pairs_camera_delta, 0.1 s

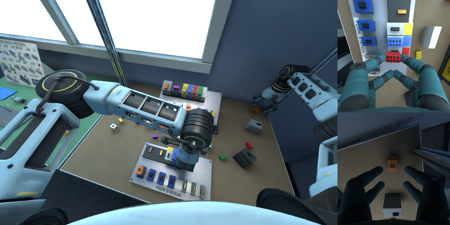R 526 -28 647, 0 62 78, 86 40 -32, 42, tips 18 -29 131, 19 30 131, -19 29 131, -19 -28 131. L 65 172 425, 1 62 78, 27 -76 60, 21, tips 18 17 130, 19 -20 131, -19 -6 126, -19 4 126. Base. Camera 552, 0 -62 -78

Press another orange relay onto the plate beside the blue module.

R: position x=+1 y=+1 z=+1 rotation rx=+0.3 ry=+0.4 rz=-0.3 grip=-1 thumb thumb_x=+0 thumb_y=+0 thumb_z=+0 index index_x=+0 index_y=+0 index_z=+0 ring ring_x=+0 ring_y=+1 ring_z=+0 | L: position x=+0 y=+0 z=+0 rotation rx=+0.0 ry=+0.1 rz=+0.0 grip=-15 thumb thumb_x=+0 thumb_y=-25 thumb_z=-11 index index_x=+1 index_y=+40 index_z=-25 middle middle_x=+0 middle_y=+21 middle_z=-14 ring ring_x=+0 ring_y=-22 ring_z=-15 | base forward=+0 left=+0 turn_left=+0.0
